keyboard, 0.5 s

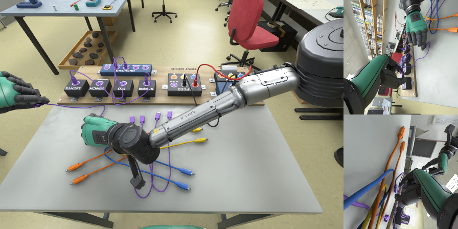R -199 381 268, -20 56 80, -98 -6 -21, 13, tips 15 27 125, 15 67 125, 6 43 74, -10 41 66, -21 40 59. L -350 293 285, 10 77 63, -93 30 -23, 3, tips 16 -34 125, 16 -59 126, 6 -45 63, -10 -43 56, -22 -42 51. Base. Head 0 40. Camera 400, 0 77 64, 100 0 0

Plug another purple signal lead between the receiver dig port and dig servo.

L> a4 r15 s5 k16 q15 l13 x3
